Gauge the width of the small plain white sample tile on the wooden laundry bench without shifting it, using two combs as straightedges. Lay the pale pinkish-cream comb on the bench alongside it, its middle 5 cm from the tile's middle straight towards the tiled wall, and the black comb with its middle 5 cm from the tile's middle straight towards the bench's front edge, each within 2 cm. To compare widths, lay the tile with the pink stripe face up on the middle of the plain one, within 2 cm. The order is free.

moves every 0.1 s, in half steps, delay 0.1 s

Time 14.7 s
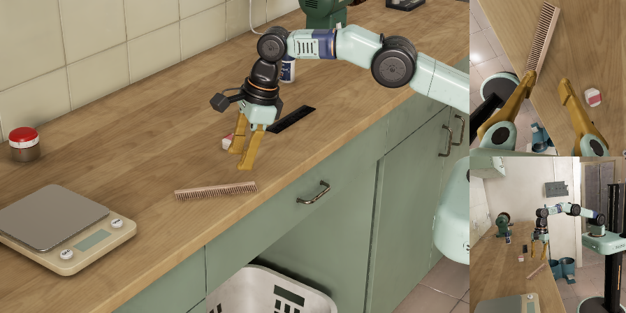C528 R504672570476597501472492596053e567618558

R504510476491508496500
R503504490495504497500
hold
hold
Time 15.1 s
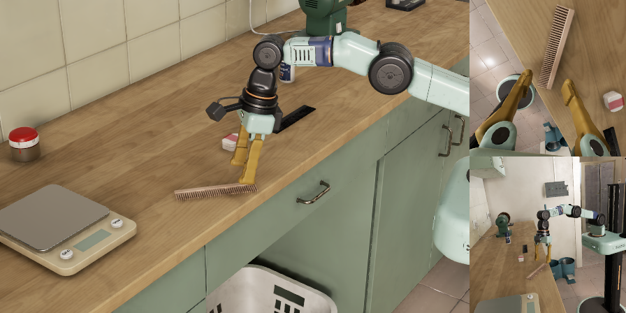C528 R504674564480598496478500598054e566620556

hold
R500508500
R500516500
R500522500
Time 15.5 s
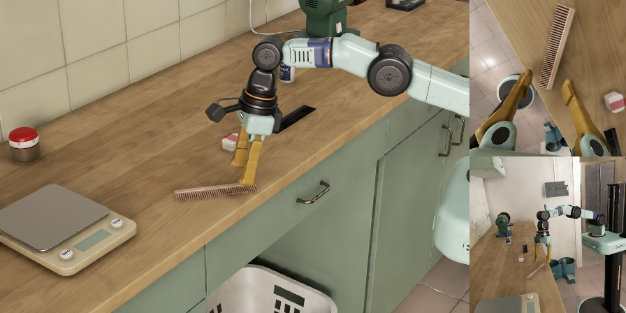C528 R504675564480598495478500598054e566620556

R499526502
R499526502
R500520500
R500514500
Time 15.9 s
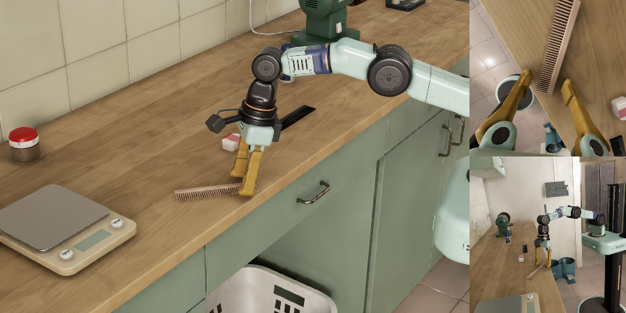C528 R504680565480598495478500598054e566621556

R500508500
hold
R500506500500500500500
R500506500500500500490
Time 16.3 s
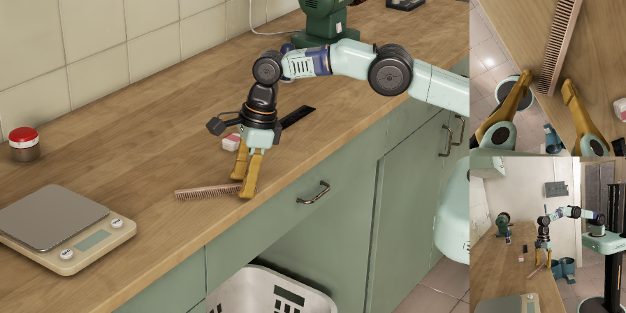C528 R504681564480598496478500598054e566620556

R500506500500500500490
R500506500501500498490
hold
R499506502500500500475
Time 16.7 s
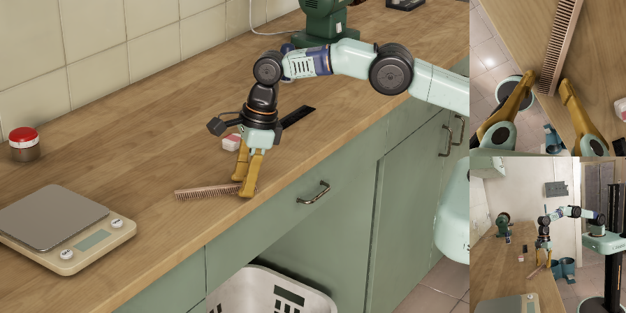C528 R504681564480598496478500598044e566620556

hold
hold
hold
hold
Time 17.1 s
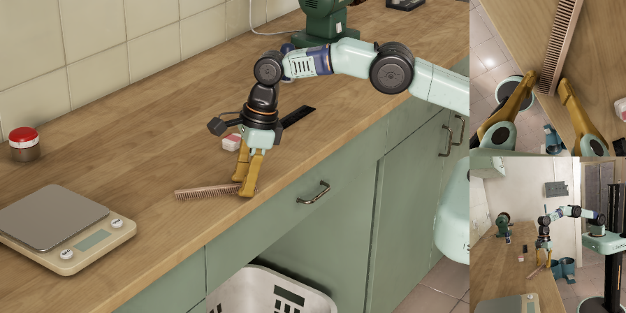C528 R505681564479598495478500598031e566620556

hold
hold
hold
R499500504
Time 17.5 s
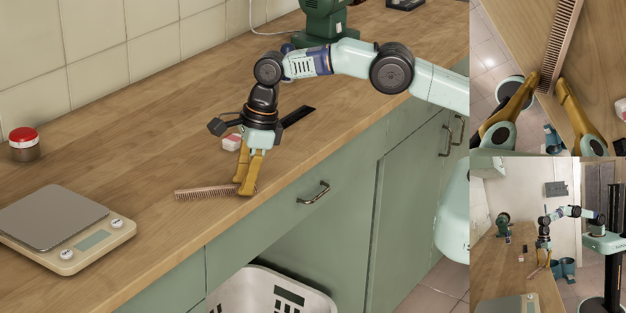C528 R505681564479598495478500598029e566620556

R499492504
R499482502
R500476500
R500478500
